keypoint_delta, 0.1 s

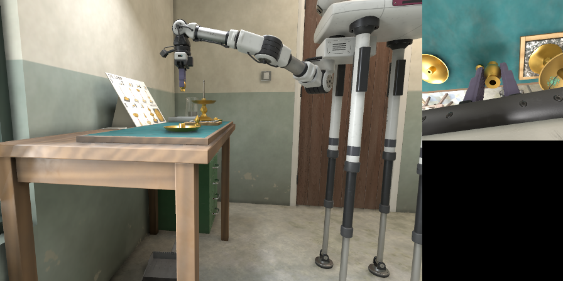R -121 -105 1067, 0 100 0, 4 0 100, 27. Base. Camera 894, 0 12 99, 100 0 0

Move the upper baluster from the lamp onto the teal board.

R497555493499499511498499491
